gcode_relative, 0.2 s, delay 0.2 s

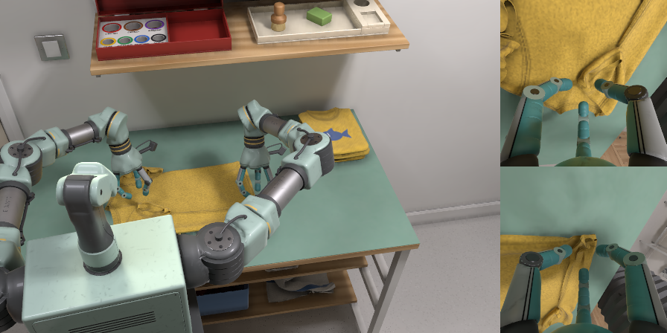R 447 -410 853, -37 4 -93, -87 35 36, 43, tips 0 -29 147, 26 15 147, -25 15 147. L 537 -62 855, -19 -14 -97, -61 -76 23, 40, tips 0 28 146, 25 -14 147, -25 -14 147. Base. Camera -563 -117 1993, 69 -19 -70, -25 -97 1

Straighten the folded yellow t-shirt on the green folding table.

T1 G91 G1 X30.7 Y0.2 Z5.9 A-1.4 B-5.0 C-3.9 S42.6
T2 G91 G1 X18.0 Y-1.1 Z5.7 A1.1 B-3.6 C1.5 S40.1
